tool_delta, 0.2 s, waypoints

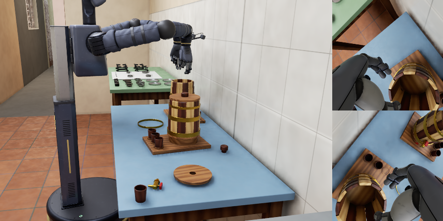R 123 238 1794, -13 83 55, 15 56 -81, 56, tips 15 11 124, 24 82 125, 6 82 125, -10 40 66, -21 39 60. L 95 238 1931, 10 83 -56, 19 -56 -80, 56, tips 15 -11 124, 24 -82 125, 7 -82 125, -10 -40 66, -21 -39 60. Base. Camera 559, 0 27 96, 100 -2 0

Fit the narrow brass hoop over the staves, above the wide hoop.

R500500500500500500499t500500500i500500500m500500500r500500500l500500499 L500500500500500500499i500500500m500501500r500500500l500500500 B500500496
